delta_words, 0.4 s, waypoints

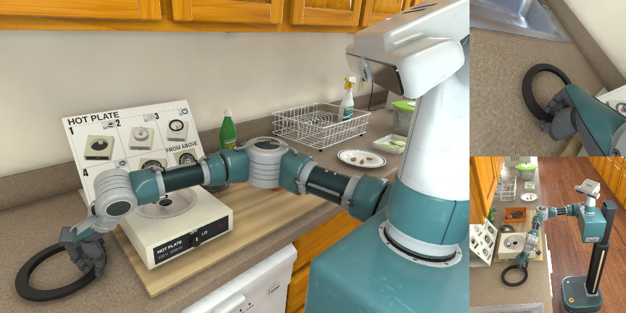R -313 476 471, 8 100 -3, -95 8 30, 6, tips 15 30 124, 16 60 125, 6 43 70, -10 41 62, -21 40 56. Base. Camera 493, 0 40 92, 100 0 0

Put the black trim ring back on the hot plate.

R right 1 up 23 away 1 tipaway 1 cw 1 tipleft 3 close 6t501520494i503481493m500500495r500501496l500501497 B500500500
